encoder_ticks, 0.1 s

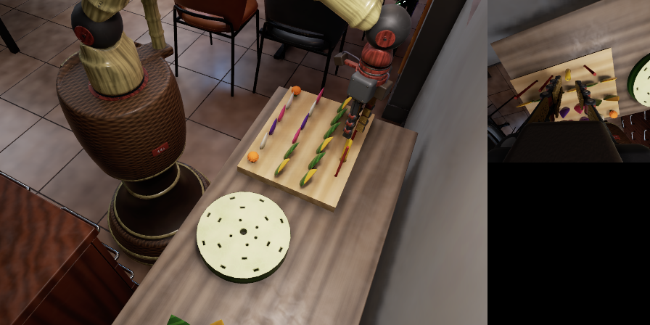R joints -28 34 17 68 0 62 23, 660 339 984, 0 0 -100, 9 -100 0, 30. Torso joints 198. Base. Camera 935 -266 1640, -46 39 -80, 66 75 -1
1727,2433,2238,2817,2048,2748,2308,30,198,0,0,2048

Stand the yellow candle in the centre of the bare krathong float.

1727,2435,2239,2817,2048,2745,2308,30,198,0,0,2048
